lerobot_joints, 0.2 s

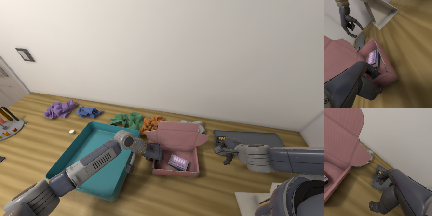R joints 84 101 -136 127 17 -45 106, 350 -353 119, 0 0 -100, 93 -37 0, 57, tips 15 11 124, 24 83 125, 6 83 125, -10 40 66, -22 39 60. L joints 27 46 -85 80 73 -59 -57, 421 -36 32, 10 -2 -100, 17 99 -1, 5, tips 12 -34 123, 24 -54 124, 7 -55 125, -10 -43 56, -22 -42 51. Torso joints 632. Base. Head -10 43. Camera 112 -16 698, 71 -13 -69, -18 -98 0
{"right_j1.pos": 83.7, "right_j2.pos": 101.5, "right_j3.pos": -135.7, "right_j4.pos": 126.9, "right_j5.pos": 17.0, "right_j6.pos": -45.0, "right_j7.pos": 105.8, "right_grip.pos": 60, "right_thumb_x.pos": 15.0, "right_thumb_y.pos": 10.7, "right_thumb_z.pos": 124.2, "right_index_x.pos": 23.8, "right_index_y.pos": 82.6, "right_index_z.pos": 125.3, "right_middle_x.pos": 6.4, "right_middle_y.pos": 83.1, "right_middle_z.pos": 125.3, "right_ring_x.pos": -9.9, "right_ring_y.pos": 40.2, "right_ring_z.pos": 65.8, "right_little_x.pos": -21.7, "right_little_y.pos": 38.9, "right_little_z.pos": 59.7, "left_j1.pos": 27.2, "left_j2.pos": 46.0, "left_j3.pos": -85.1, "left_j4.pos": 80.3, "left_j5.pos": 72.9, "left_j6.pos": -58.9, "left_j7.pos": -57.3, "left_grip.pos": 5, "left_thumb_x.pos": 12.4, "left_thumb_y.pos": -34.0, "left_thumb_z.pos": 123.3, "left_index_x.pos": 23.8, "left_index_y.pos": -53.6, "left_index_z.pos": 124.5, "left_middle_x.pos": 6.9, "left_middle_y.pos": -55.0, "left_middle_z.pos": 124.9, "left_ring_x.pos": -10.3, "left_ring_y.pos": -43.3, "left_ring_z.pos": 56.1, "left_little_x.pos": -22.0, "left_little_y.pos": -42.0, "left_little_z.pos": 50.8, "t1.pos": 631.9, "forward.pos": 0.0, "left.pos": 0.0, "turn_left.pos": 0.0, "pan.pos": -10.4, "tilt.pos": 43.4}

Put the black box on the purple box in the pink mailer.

{"right_j1.pos": 81.7, "right_j2.pos": 102.1, "right_j3.pos": -132.5, "right_j4.pos": 116.9, "right_j5.pos": 26.4, "right_j6.pos": -36.4, "right_j7.pos": 96.9, "right_grip.pos": 60, "right_thumb_x.pos": 15.1, "right_thumb_y.pos": 10.1, "right_thumb_z.pos": 124.2, "right_index_x.pos": 23.8, "right_index_y.pos": 82.8, "right_index_z.pos": 125.3, "right_middle_x.pos": 6.3, "right_middle_y.pos": 83.3, "right_middle_z.pos": 125.3, "right_ring_x.pos": -9.9, "right_ring_y.pos": 39.9, "right_ring_z.pos": 65.4, "right_little_x.pos": -21.5, "right_little_y.pos": 38.9, "right_little_z.pos": 59.8, "left_j1.pos": 27.2, "left_j2.pos": 46.0, "left_j3.pos": -85.1, "left_j4.pos": 80.5, "left_j5.pos": 72.9, "left_j6.pos": -58.9, "left_j7.pos": -57.2, "left_grip.pos": 0, "left_thumb_x.pos": 13.7, "left_thumb_y.pos": -42.5, "left_thumb_z.pos": 120.9, "left_index_x.pos": 22.4, "left_index_y.pos": -50.4, "left_index_z.pos": 123.7, "left_middle_x.pos": 6.3, "left_middle_y.pos": -49.3, "left_middle_z.pos": 122.6, "left_ring_x.pos": -10.6, "left_ring_y.pos": -42.7, "left_ring_z.pos": 55.7, "left_little_x.pos": -21.6, "left_little_y.pos": -42.0, "left_little_z.pos": 50.9, "t1.pos": 631.8, "forward.pos": 0.3, "left.pos": -0.1, "turn_left.pos": 0.0, "pan.pos": -10.5, "tilt.pos": 43.4}
